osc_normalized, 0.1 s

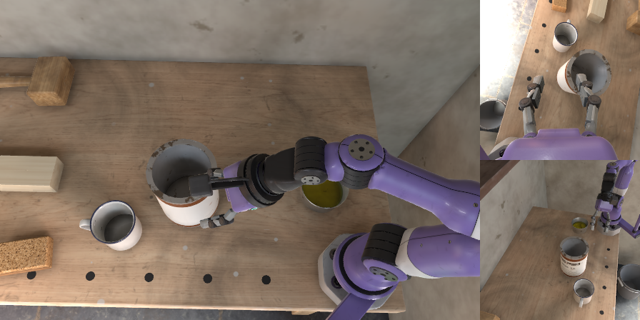R 250 166 253, 47 45 -77, 85 -47 25, 50. Camera 80 266 799, 30 -31 -90, -69 -72 2

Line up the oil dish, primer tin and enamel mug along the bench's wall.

[0.051, -0.002, -0.037, 0.050, 0.066, -0.054, -0.22]
